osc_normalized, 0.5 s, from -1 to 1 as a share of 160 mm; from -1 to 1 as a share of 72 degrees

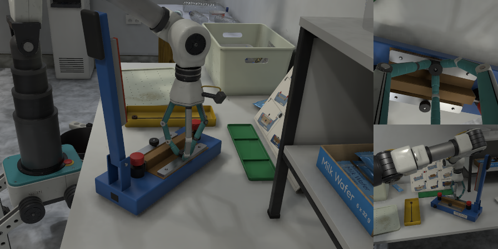R 244 -725 775, 0 1 -100, -99 -13 0, 20, tips 0 -16 199, 14 8 199, -15 8 199. Base. Camera -184 -1440 1282, 46 76 -45, 87 -50 4

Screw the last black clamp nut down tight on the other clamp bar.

[0.001, -0.002, 0.003, -0.003, 0.000, 0.573, 0.70, 0.000, -0.071, 0.016, 0.085, 0.043, 0.026, -0.081, 0.058, 0.024, 0.000, 0.000, 0.000]
